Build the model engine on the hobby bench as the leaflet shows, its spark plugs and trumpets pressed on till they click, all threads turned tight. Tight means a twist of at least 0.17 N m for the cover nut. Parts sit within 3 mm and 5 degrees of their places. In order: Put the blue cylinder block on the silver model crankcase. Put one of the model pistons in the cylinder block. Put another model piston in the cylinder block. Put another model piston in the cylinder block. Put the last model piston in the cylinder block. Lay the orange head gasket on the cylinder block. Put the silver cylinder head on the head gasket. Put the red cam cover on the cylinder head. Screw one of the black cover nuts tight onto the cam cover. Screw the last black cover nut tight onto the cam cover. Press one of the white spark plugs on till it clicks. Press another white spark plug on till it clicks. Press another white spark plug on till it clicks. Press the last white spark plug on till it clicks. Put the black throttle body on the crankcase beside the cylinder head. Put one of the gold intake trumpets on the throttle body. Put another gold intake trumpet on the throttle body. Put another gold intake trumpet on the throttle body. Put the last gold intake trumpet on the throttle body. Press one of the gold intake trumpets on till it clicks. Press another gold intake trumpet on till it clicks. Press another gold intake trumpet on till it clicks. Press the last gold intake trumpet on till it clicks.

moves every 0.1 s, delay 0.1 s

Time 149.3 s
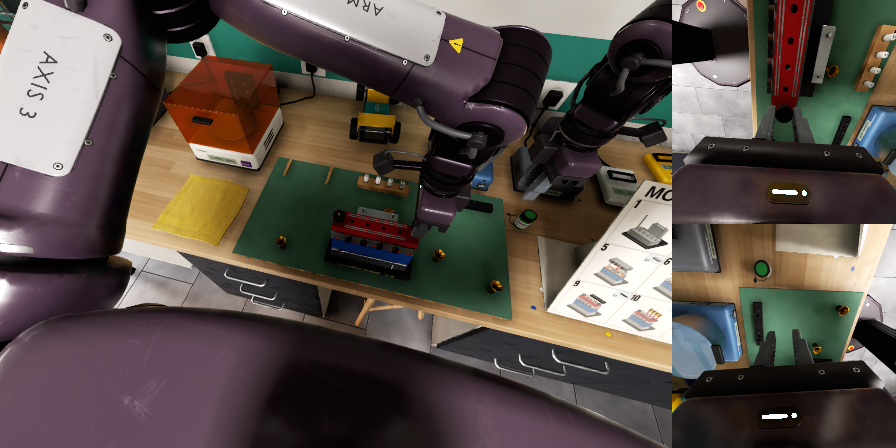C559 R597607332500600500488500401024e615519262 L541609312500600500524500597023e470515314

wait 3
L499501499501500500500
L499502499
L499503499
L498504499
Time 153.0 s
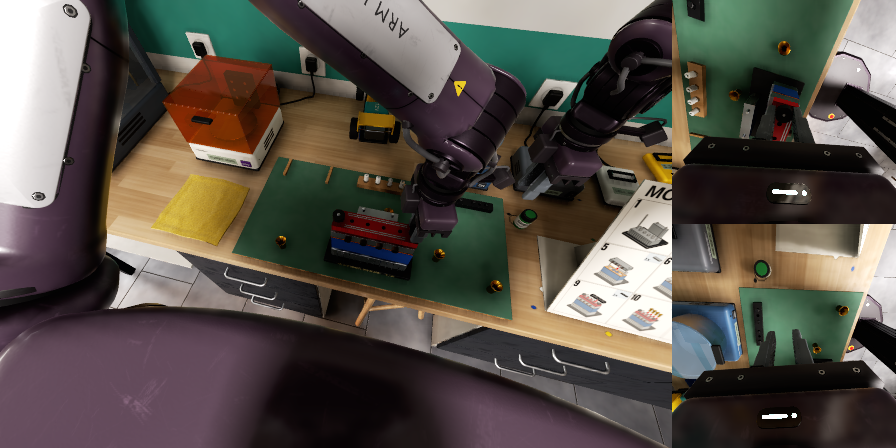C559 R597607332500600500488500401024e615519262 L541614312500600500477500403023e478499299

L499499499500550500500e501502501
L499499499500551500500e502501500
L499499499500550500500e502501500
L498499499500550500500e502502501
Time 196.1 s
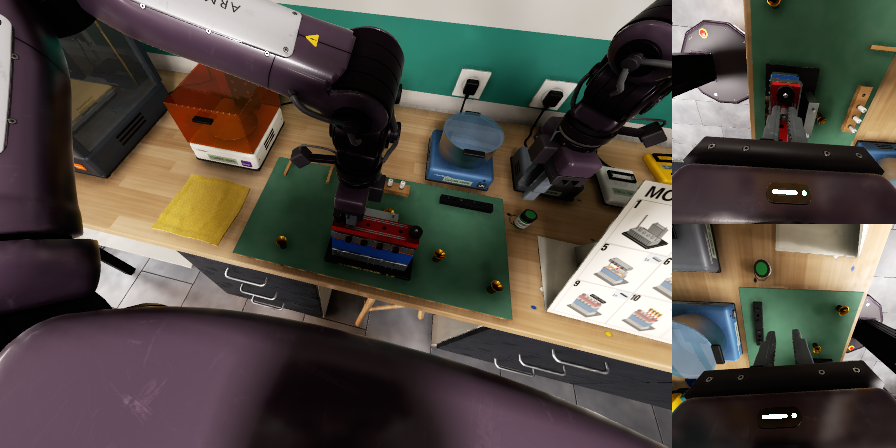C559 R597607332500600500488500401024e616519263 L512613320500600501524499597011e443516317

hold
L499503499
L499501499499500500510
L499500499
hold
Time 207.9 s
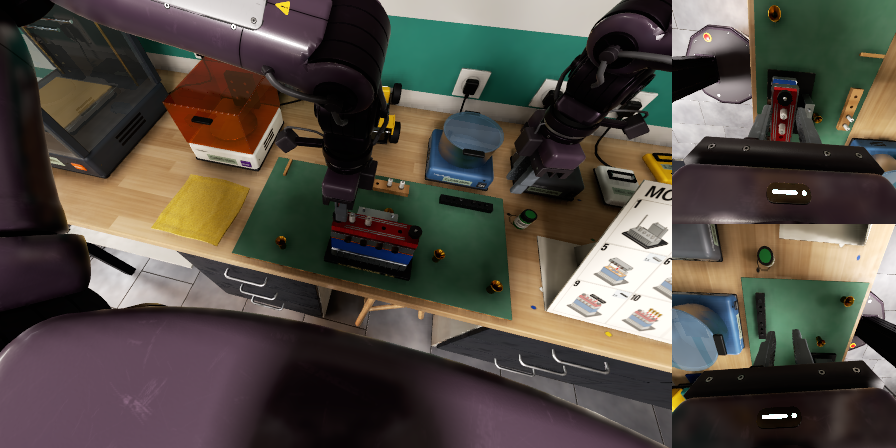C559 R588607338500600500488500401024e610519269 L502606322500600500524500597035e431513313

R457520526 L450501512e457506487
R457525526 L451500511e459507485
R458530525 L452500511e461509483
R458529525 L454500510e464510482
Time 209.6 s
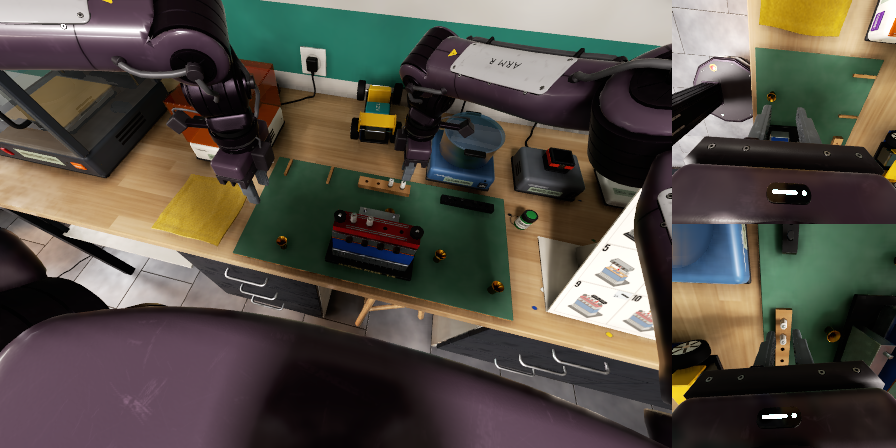C559 R548630363500600500488500401024e573537296 L466606331500600500524500597035e402520299

R502499498
L502499498
R501499498
hold
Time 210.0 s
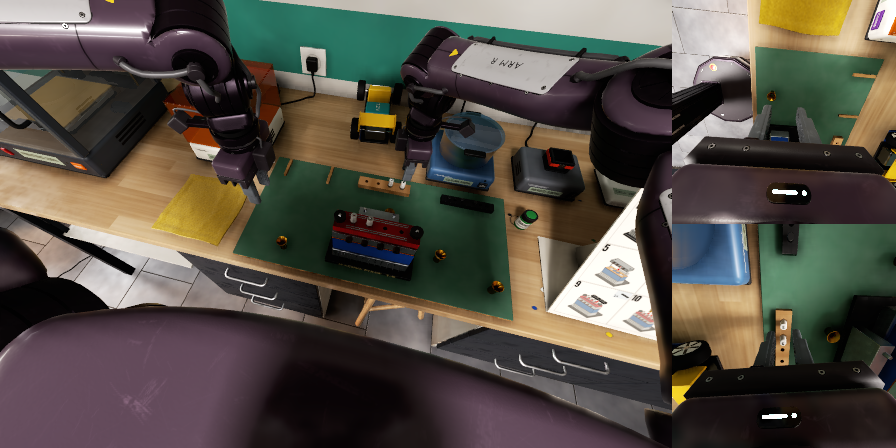C559 R548630363500600500488500401024e573537296 L467606330500600500524500597035e402520299

hold
R501507498
R501514498
R500519498
R500519499
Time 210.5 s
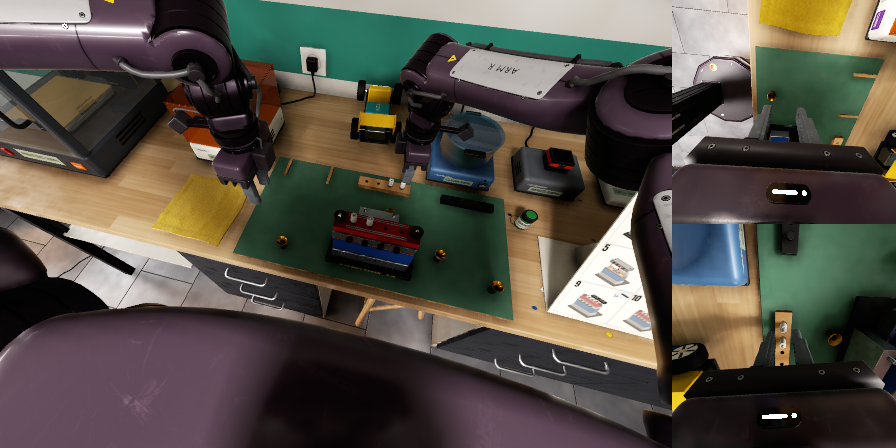C559 R548634363500600500488500401024e572540296 L467606331500600500524500597035e402520299

R500517498
R501512498
R501507498
hold
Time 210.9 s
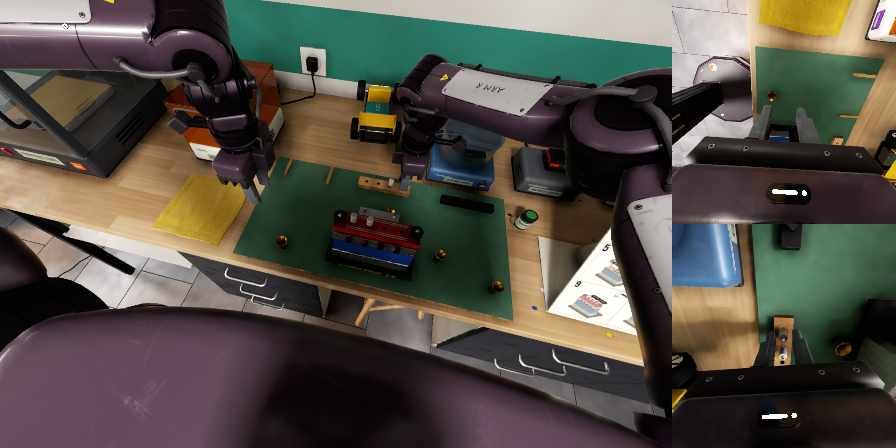C559 R548641363500600500488500401024e572544297 L467606330500600500524500597035e402520299

R500500498
R500500498501500501476
hold
R501499498500500500500
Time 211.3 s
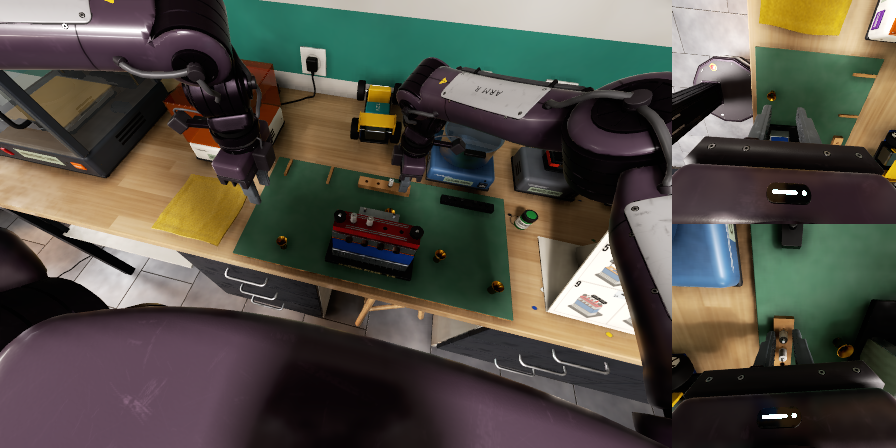C559 R548642363500600500488500401024e573544296 L467606330500600500524500597035e402520299

hold
hold
hold
hold
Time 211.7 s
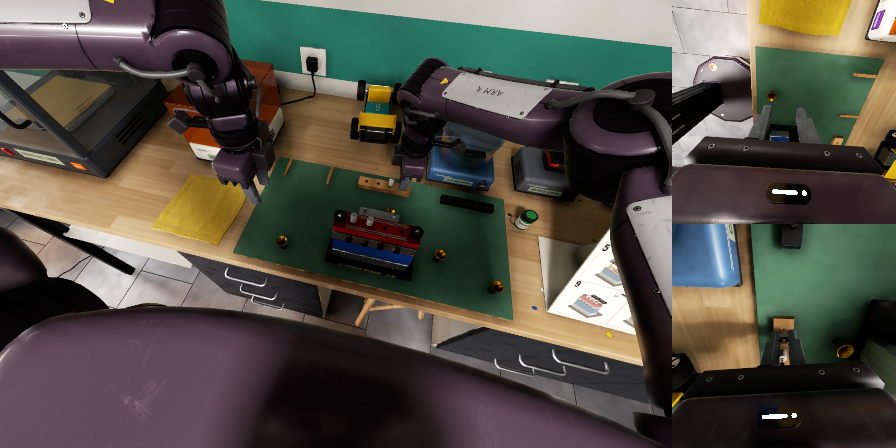C559 R548642363500600500488500401011e572544297 L467606330500600500524500597035e402520299

hold
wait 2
R501493498
R501485498
R500472496
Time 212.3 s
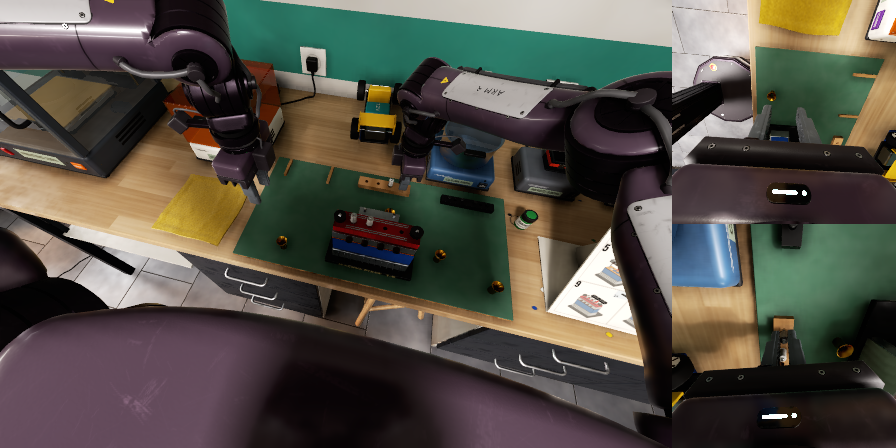C559 R548640363500600500488500401011e573542296 L467606330500600500524500597035e402520299

R499462491
R497455478500501500500e517469491
R493454464499503500500e525466485
R489454453500504500500e527465481
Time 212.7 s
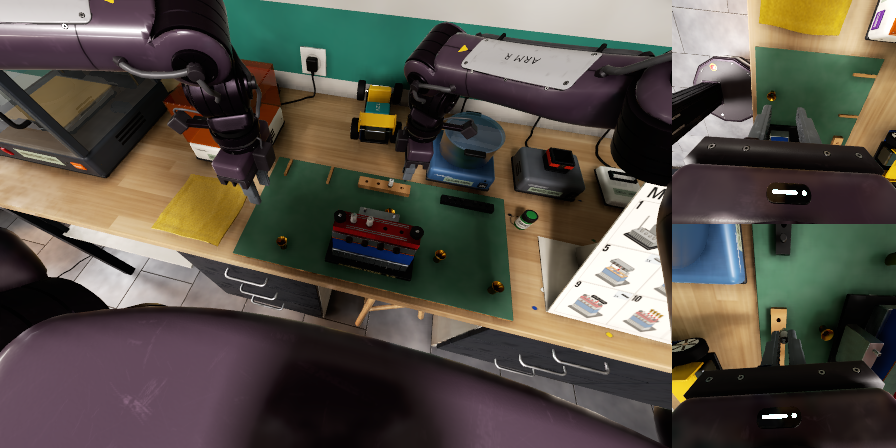C559 R546623357500600501487501401011e582529291 L467606330500600500524500597035e402520299

R487458446499504500500e524465478
R487468444499504500500e520470478
R487481444499504500500e516476480
R487491445499504500500e515486484
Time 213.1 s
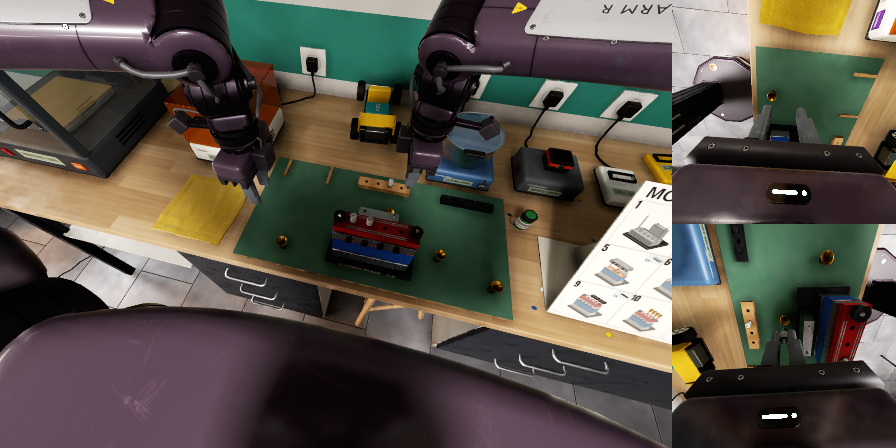C559 R541607335500600501481501402011e592515282 L467606331500600500524500597035e402520299

R488497449499504501500e513495489
R491500461499503501500
R494501474
R497505487499501500500
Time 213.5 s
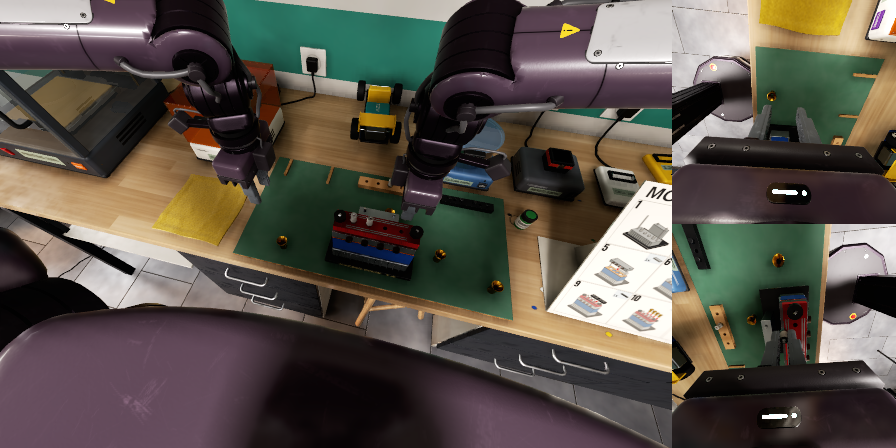C559 R536606316500600501476501403011e597514278 L467606331500600500524500597035e402520300

R499507495
R500505498
hold
hold
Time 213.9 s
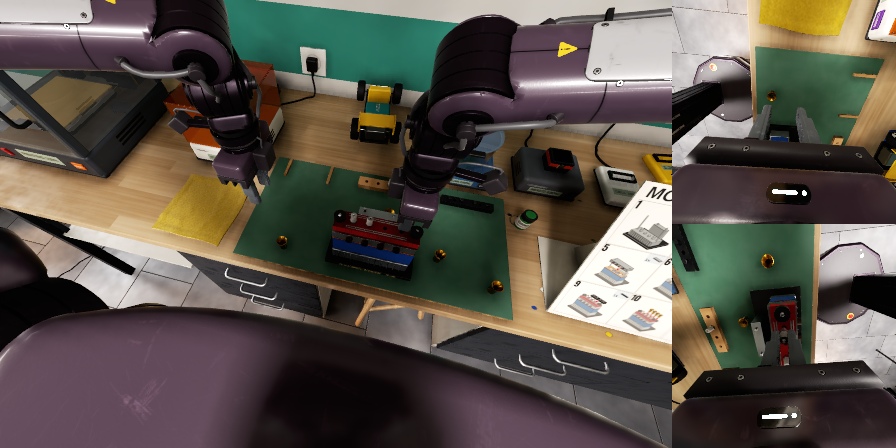C559 R536608314500600500476500403011e597515278 L467607331500600500524500597035e402520299

hold
hold
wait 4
R500500500
hold
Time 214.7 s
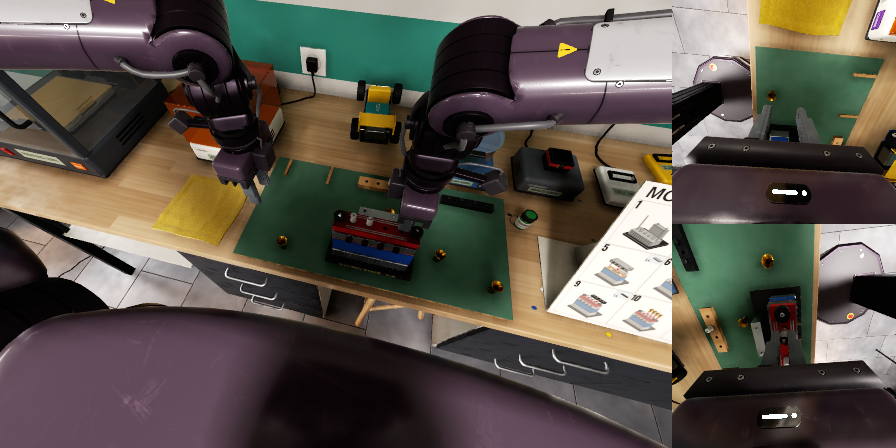C559 R536608314500600500476500403011e597515279 L467606331500600500524500597035e402520299

hold
hold
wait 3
R501501498
R501502498
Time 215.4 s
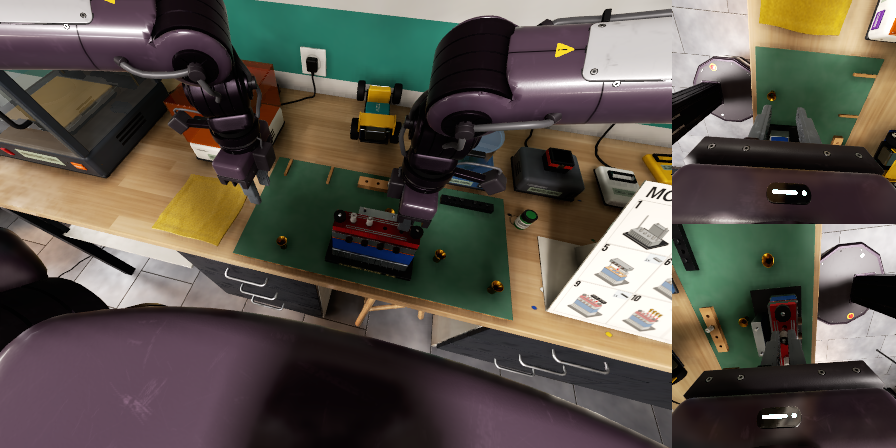C559 R535608314500600500476500403011e597515279 L467606331500600500524500597035e402520299

R501503498
R500504498
R500505498
R501505499
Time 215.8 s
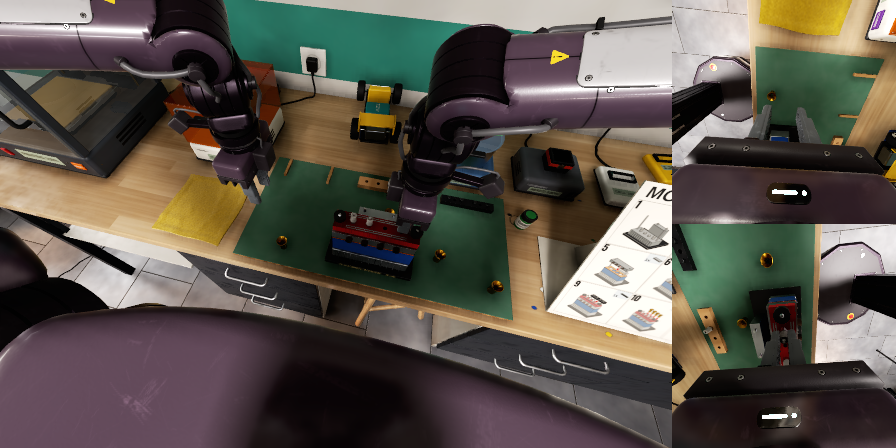C559 R535610314500600500476500403011e597516279 L467606331500600500524500597035e402520299

hold
hold
hold
R501504499
R501506499
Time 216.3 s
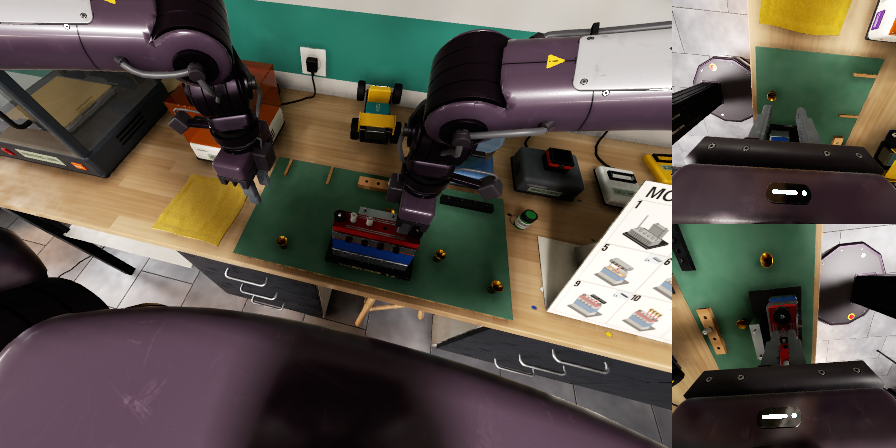C559 R535611314500600500476500403011e597516280 L467606331500600500524500597035e402520300

R501508499
R501509499
R501509499 L501500500
R501507499
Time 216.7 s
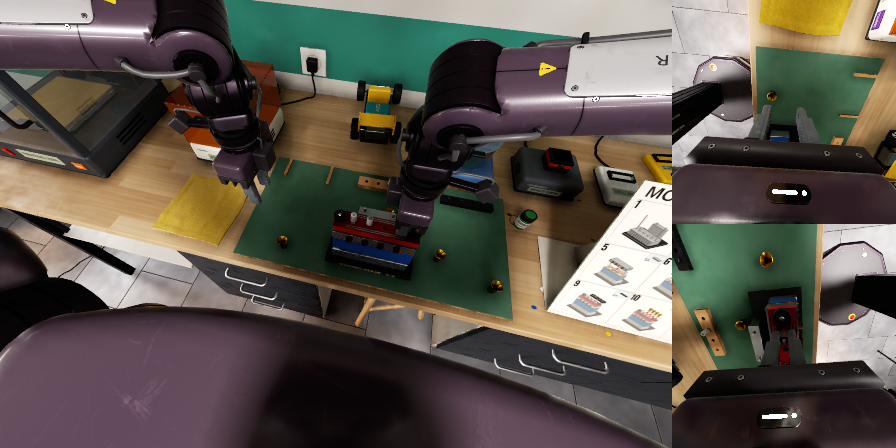C559 R536613314500600500476500403011e597517281 L467607331500600500524500597035e402520300

hold
hold
R501504499
R501501499500500500510
hold
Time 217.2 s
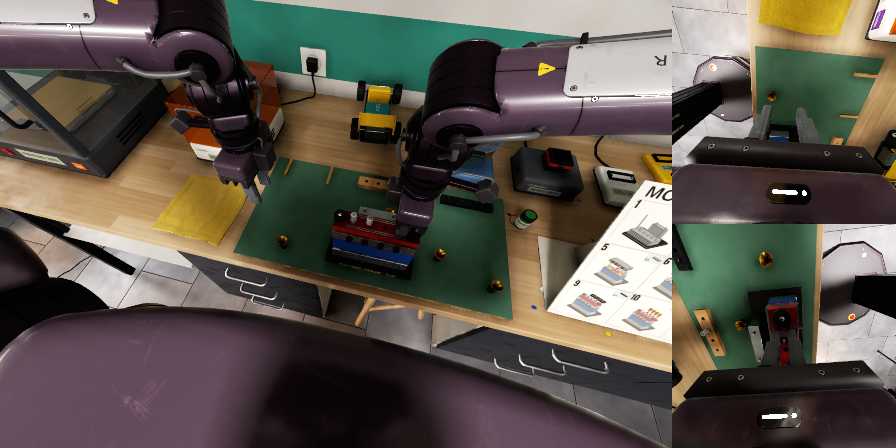C559 R536613314500600500476500403011e597517281 L467607331500600500524500597035e402520300

hold
hold
R500498498
R500490498
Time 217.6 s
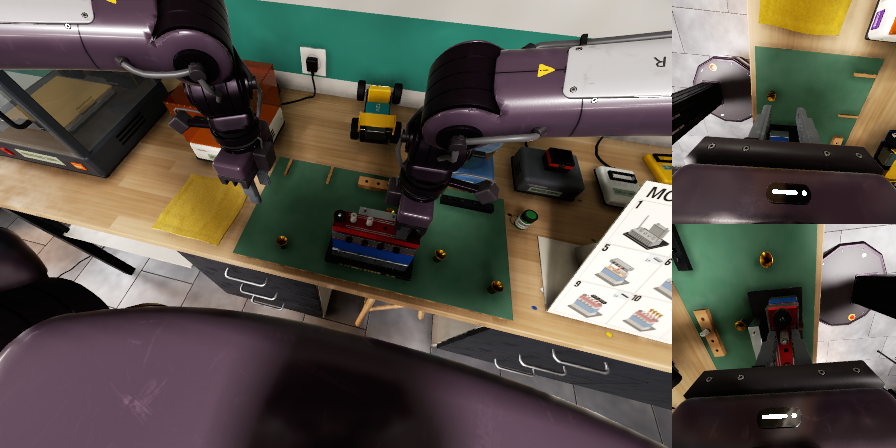C559 R535613314500600500476500403021e596517280 L467607331500600500524500597035e402520299

R501483499
R501481499
R500484500500500500503e499491495
R501491503e497494498
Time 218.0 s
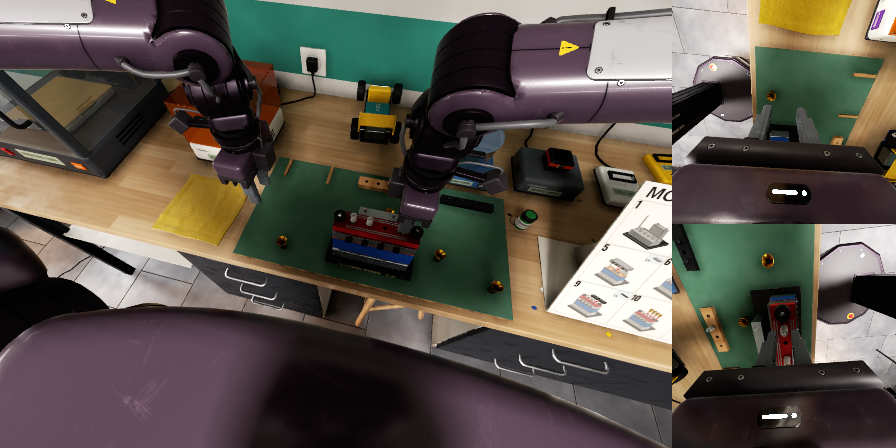C559 R535606314500600500476500403021e597514278 L467606331500600500524500597035e402520300

R502497510e495499503
R503501524500498500500e490502508
R504504538500497500500e484504512
R505511547500496500500e478508517
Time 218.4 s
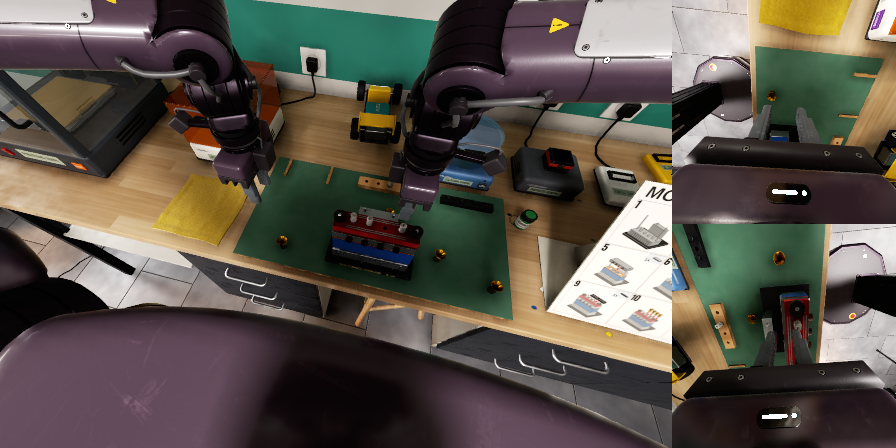C559 R536606325500600500478500402024e592514281 L467606331500600500524500597035e402520300

R505520552500496500500e474515521
R505530554501496500500e469522524
R506537553501496500500e466528524
R506538551501496500500e462533523
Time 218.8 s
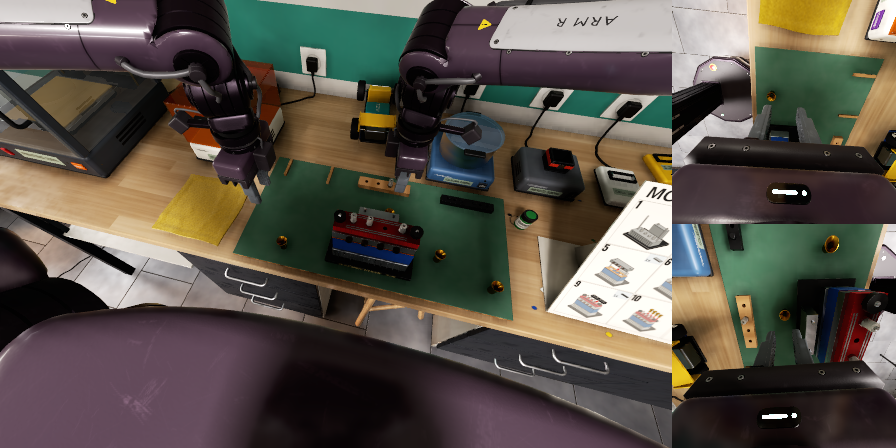C559 R539619348500600499484499401024e579523290 L467607331500600500524500597035e402520299

R505534548501497500500
R504524536501497500500
R502514522e477527508
R501506509
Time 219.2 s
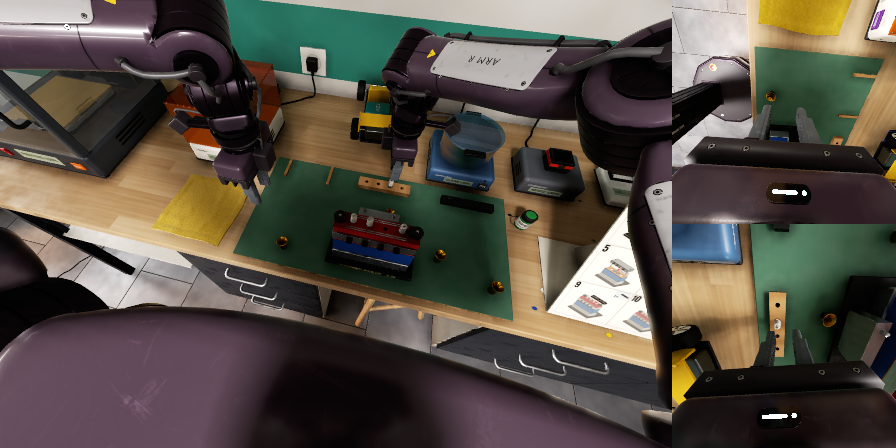C559 R540630364500600499488499401024e565536296 L467607331500600500524500597035e403520299

R502502501501500500500
hold
hold
R500506499
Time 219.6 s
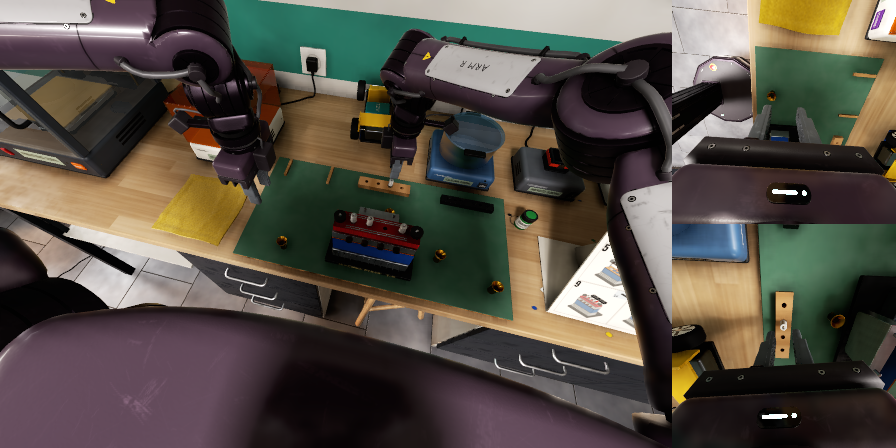C559 R540630365500600500489500401024e565537297 L467606331500600500524500597035e402520299

R500514499e496517503
R501519498e496519503
R502519498e496518503
R501516498
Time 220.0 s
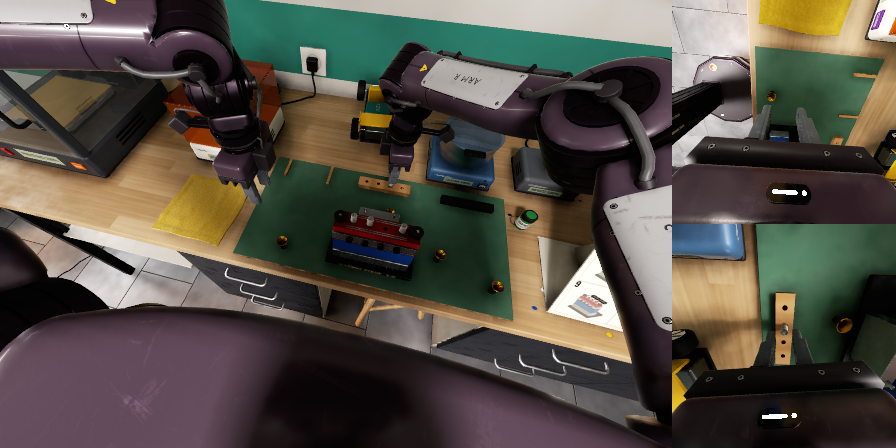C559 R540638365500600500488500401024e564543297 L467607331500600500524500597035e402520299

R500512498
R500507498
R501503498
hold
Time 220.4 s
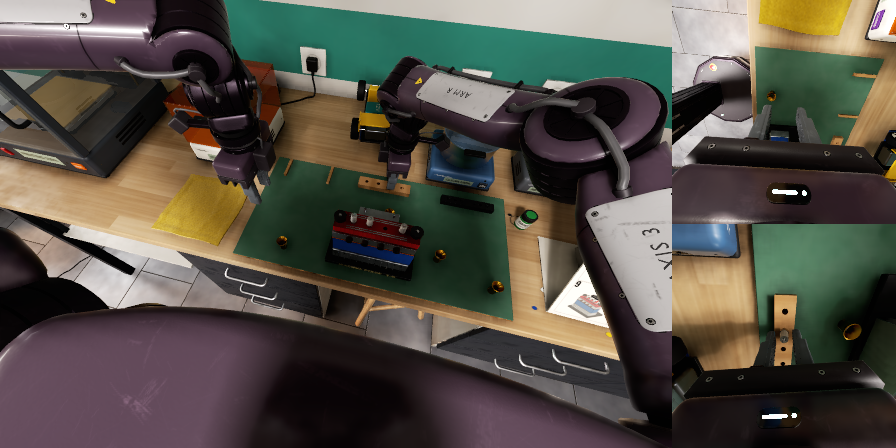C559 R540642366500600500488500401024e563546298 L467606331500600500524500597035e402520299

hold
R501499498501500501476
hold
R502499498500500500500
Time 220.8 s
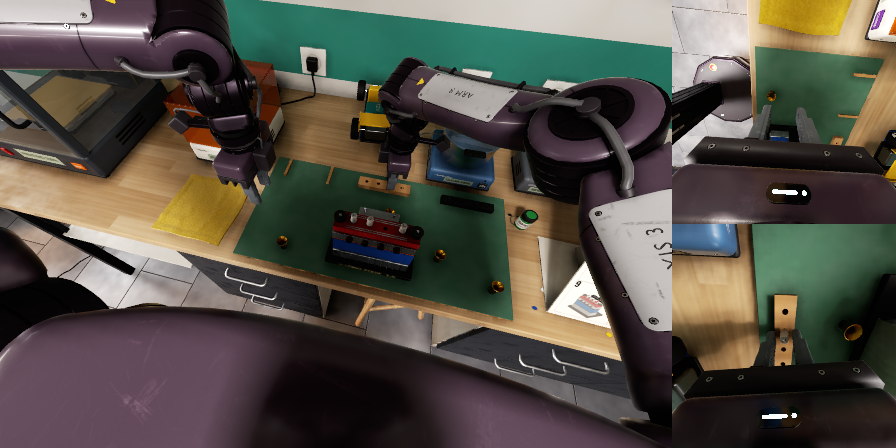C559 R540642366499600501488500401024e565546298 L467606331500600500524500597035e402520299

hold
hold
hold
hold
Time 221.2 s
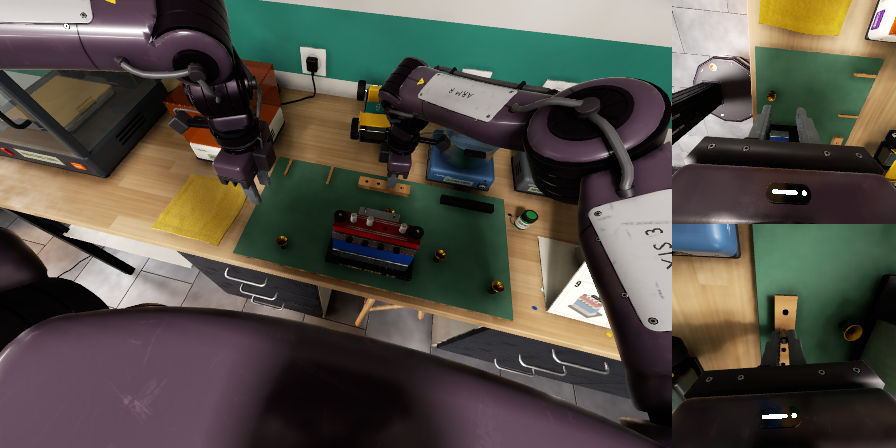C559 R540642366500600500489500401011e564546298 L467607331500600500524500597035e402520299

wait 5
R500499497
hold
hold
R501499498
hold
R501498498
R501493498
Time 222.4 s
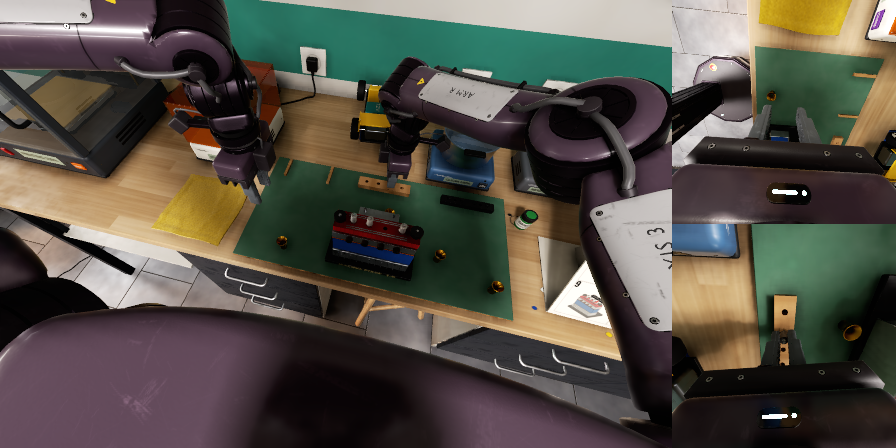C559 R540642365500600500489500401011e564545298 L467607331500600500524500597035e402520299

R501485497
R500473495
R499462491500501500500
R496455478500502500500
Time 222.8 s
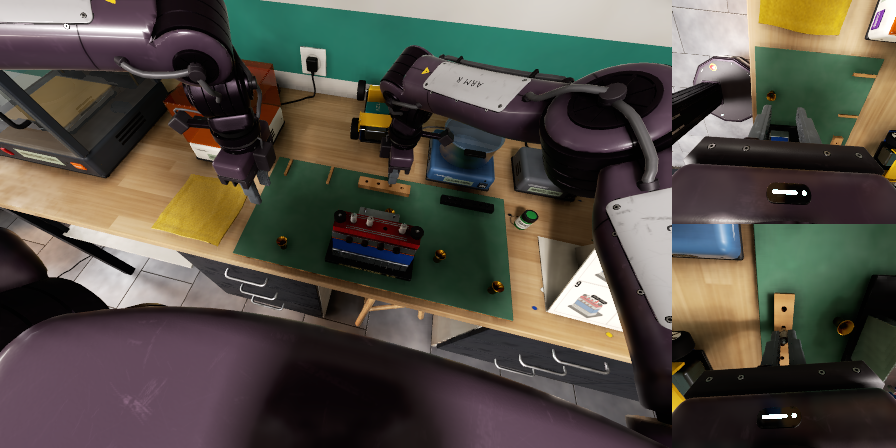C559 R540633364500600501488501401011e568538296 L467607331500600500524500597035e402520299

R493453464499503500500e528465488
R490454453499503500500e529462483
R488459446499504500500e526463480
R486469443499504500500e520467479
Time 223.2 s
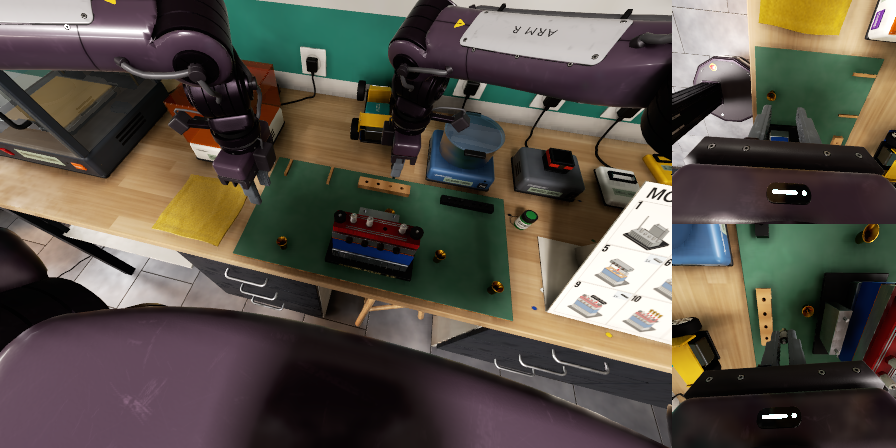C559 R536613349500600501484501401011e582521289 L467607331500600500524500597035e402520299

R486481443499504500500e517476482
R487491444499504500500e516488487
R488498448499504500500e514496492
R491501460498503500500
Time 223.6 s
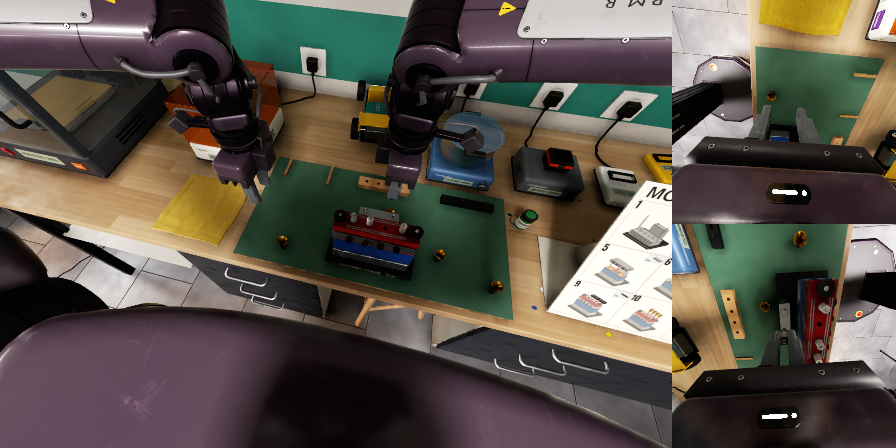C559 R530606325500600501478501402011e589514283 L467606331500600500524500597035e402520300

R494501474499502501500
R497504486
R500507495
R501505498
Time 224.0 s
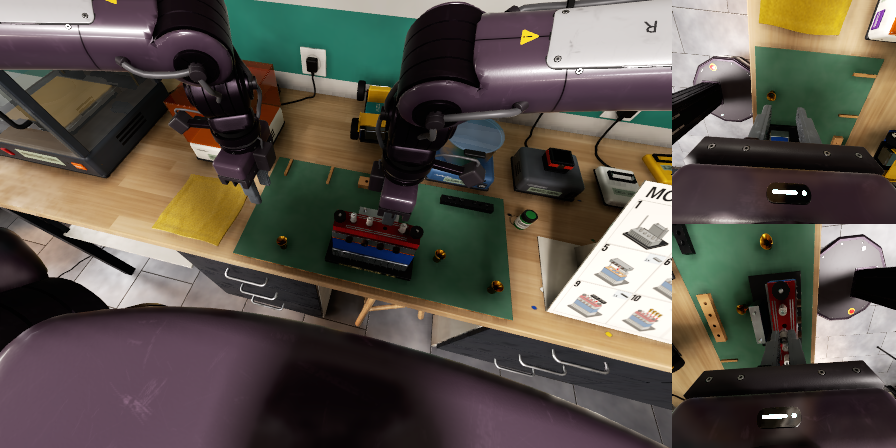C559 R528607316500600500476500403011e591515283 L467607331500600500524500597035e402520300

R500502499
hold
hold
hold
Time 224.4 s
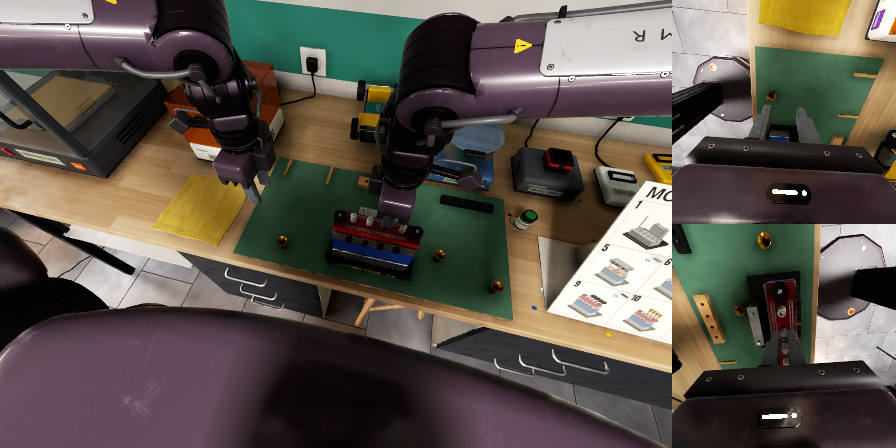C559 R528608316500600500476500403011e591516283 L467607331500600500524500597035e402520300

hold
hold
R501499500
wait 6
R501501498
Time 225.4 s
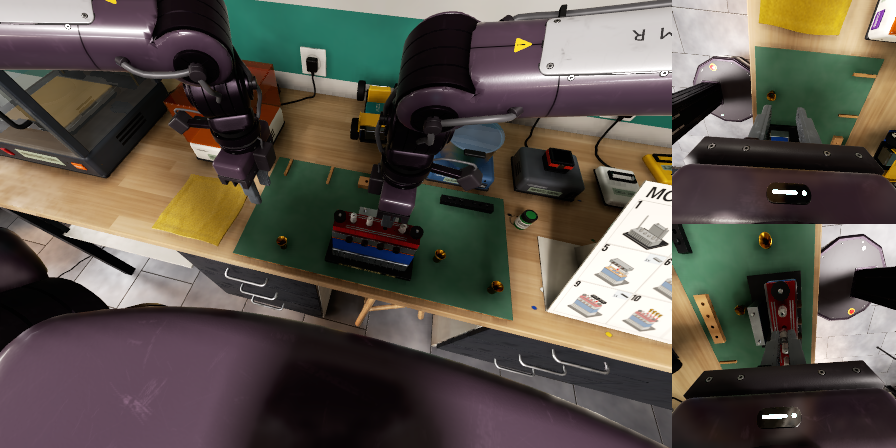C559 R528608316500600500476500403011e591516283 L467607331500600500524500597035e402520300

R501503498
R501504498500501499500
R501504498
R500504499500500500500
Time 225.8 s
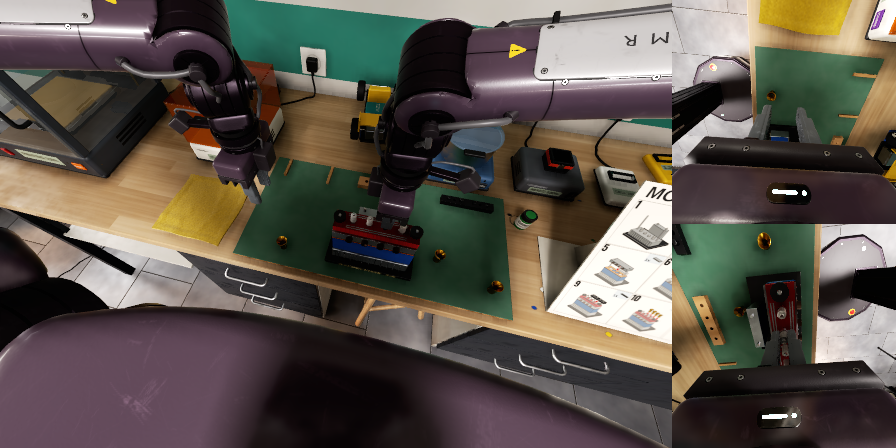C559 R528610316501600500475500403011e590516283 L467607331500600500524500597035e402520300

R500504499
hold
hold
hold
R501504499
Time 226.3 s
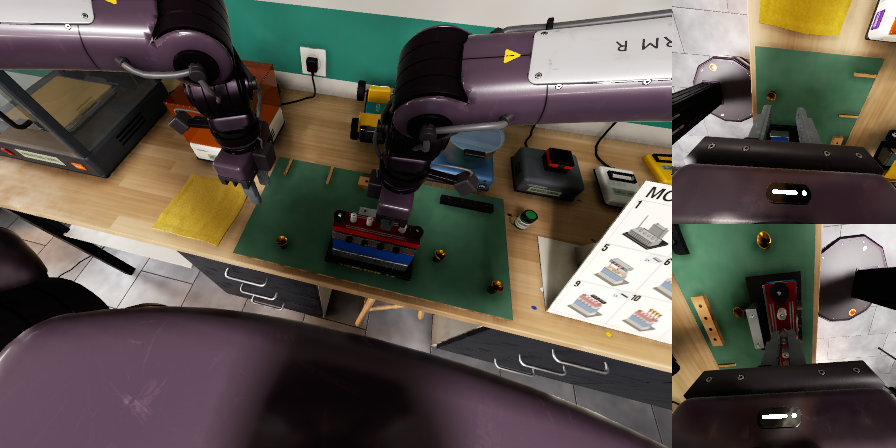C559 R528611316500600500475500403011e590517284 L467607331500600500524500597035e402520300

R501507499
R501508499
R501508499
R501509499
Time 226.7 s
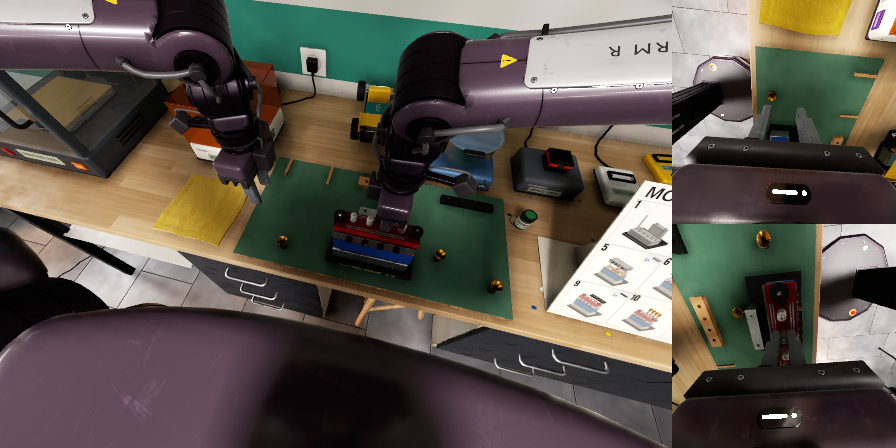C559 R528613316500600500475500403011e590518285 L467607331500600500524500597035e402520300

R501507499
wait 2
R501504499
R501501499500500500510
hold
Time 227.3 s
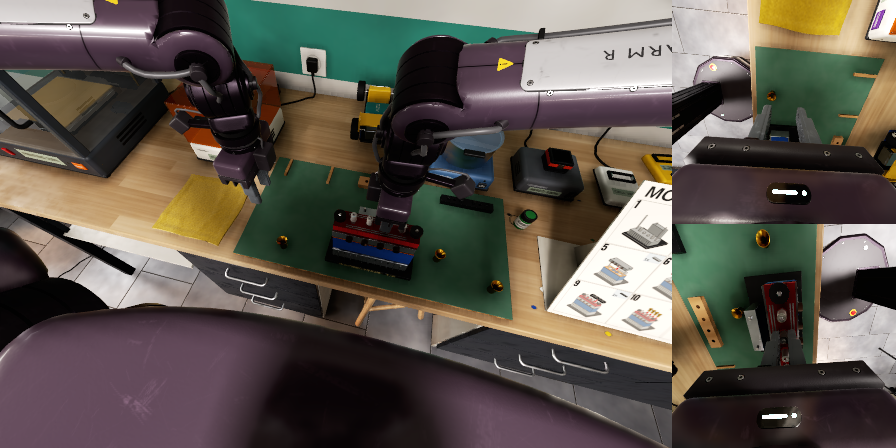C559 R528613316500600500475500403011e590518285 L467607331500600500524500597035e403520300

hold
hold
hold
R500499498
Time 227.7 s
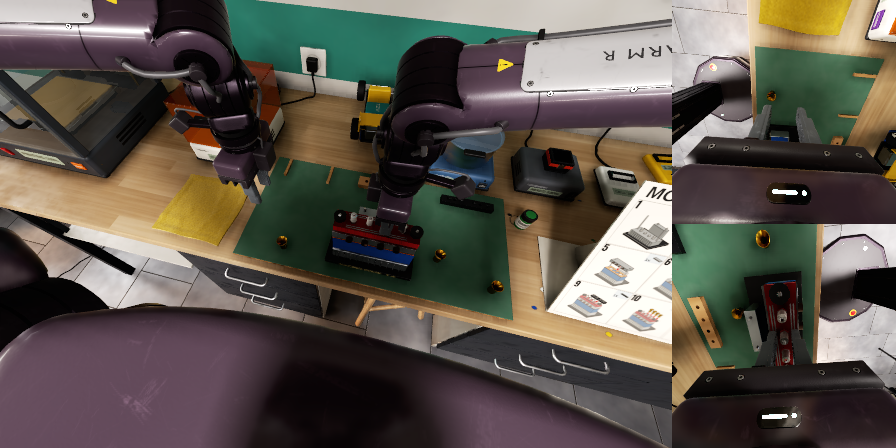C559 R528613316500600500475500403021e590519284 L467607331500600500524500597035e402520300

R500497498
R500491499
R501484499
R501481499e499488494
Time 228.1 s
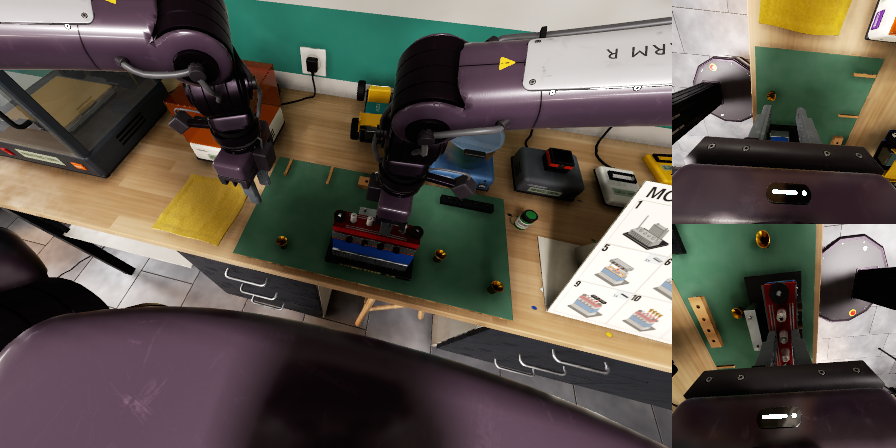C559 R528611316500600500475500403021e591517283 L467607331500600500524500597035e402520299

R501484499e497485493
R503491500500502500500e497488494
R508497503500505500533e500493495
R520499510500513500500e508499495
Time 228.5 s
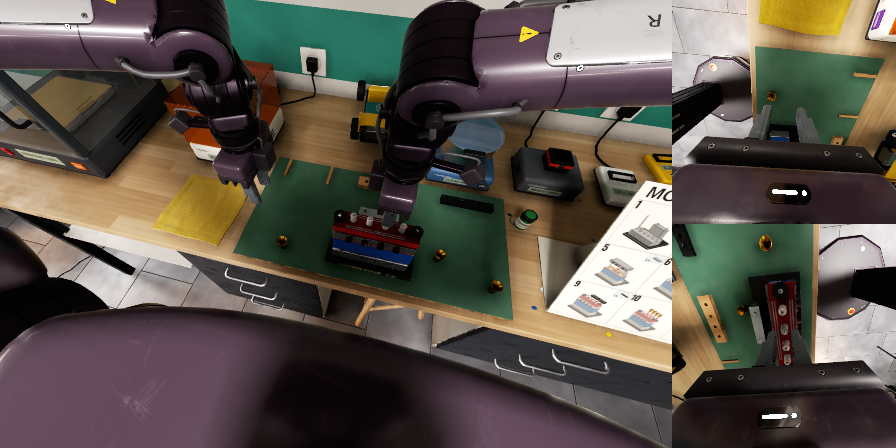C559 R529605316500600500473500404021e590511281 L467606331500600500524500597035e402520300

R531499517500522500500e515505495
R540502521500528501500e518509495
R545505524500532500500
R546511525500533500500
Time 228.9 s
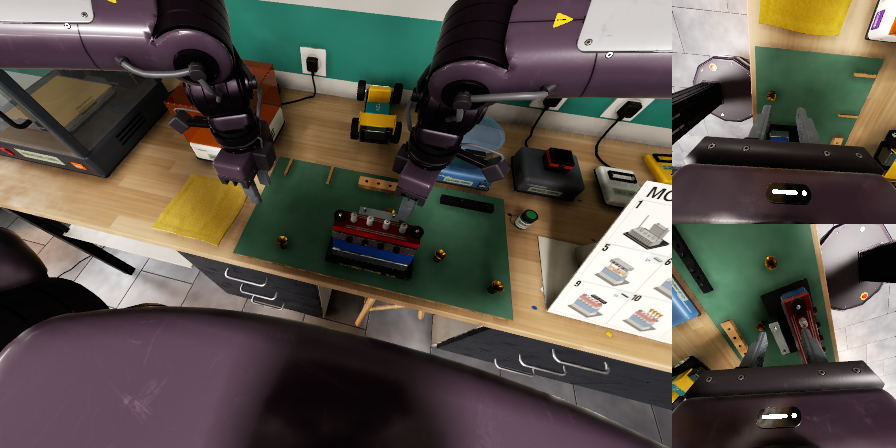C559 R543606325500600500442500419054e598515278 L467606331500600500524500597035e402520300

R545518525500533500500
R546527526500533500500
R546534526501533500500e508524506
R546538525501532499500e504525508
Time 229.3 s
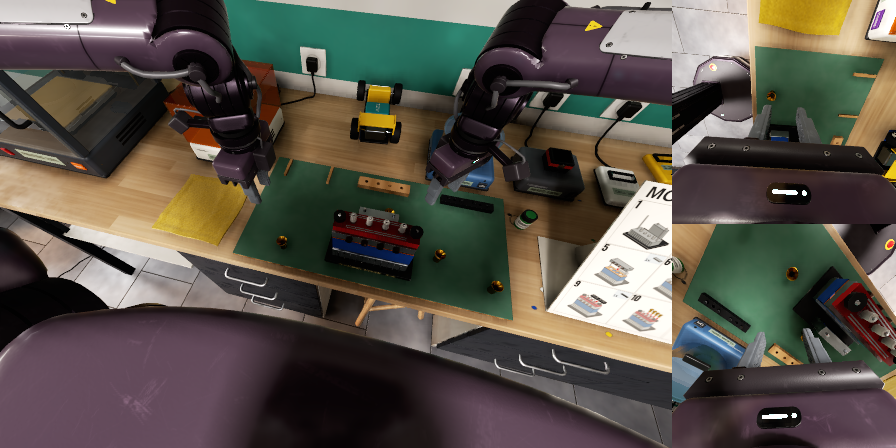C559 R563616337499600499409499458054e604524279 L467607331500600500524500597035e402520299

R546537525501532499500e502528509
R544533524501531500500e499528510
R540526523501529500500
R529517517501522500500
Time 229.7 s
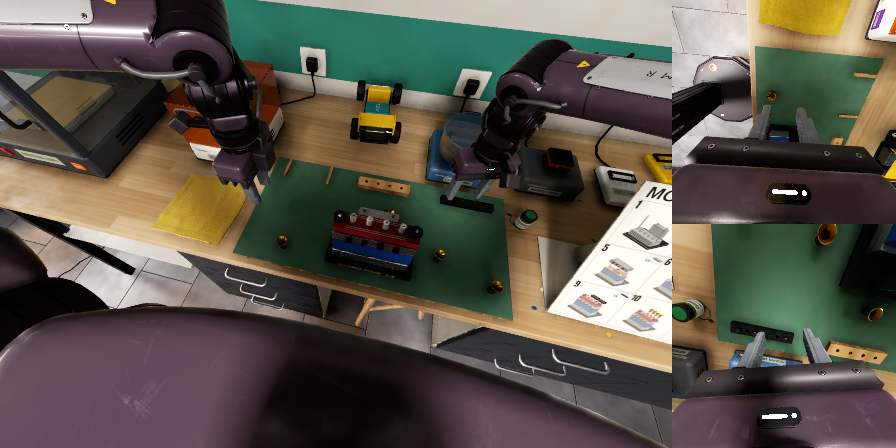C559 R582631348500600500400500505054e604535282 L467607331500600500524500597035e402520299

R517510510501513500500
R507504504501506500500
R502500500
R500499499
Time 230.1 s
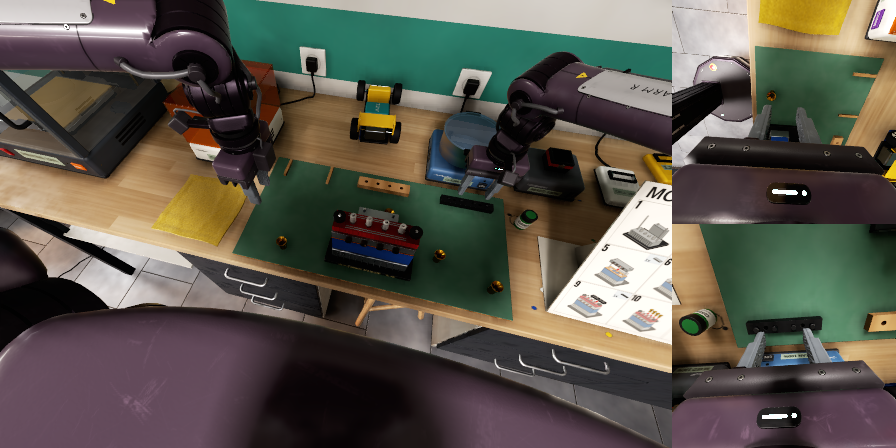C559 R589635352500600500403500523054e603538283 L467607331500600500524500597035e402520299

hold
hold
hold
R499499499
hold
